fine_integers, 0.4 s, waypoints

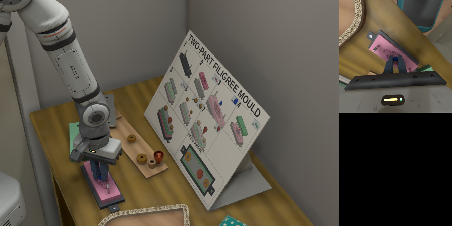R 327 -208 38, 0 0 -100, -20 98 0, 12. Base. Camera -438 -882 1093, 65 40 -65, 52 -86 0
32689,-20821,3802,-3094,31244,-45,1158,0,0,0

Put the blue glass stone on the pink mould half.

32705,-20836,3776,-3107,31223,-53,2659,6,0,0
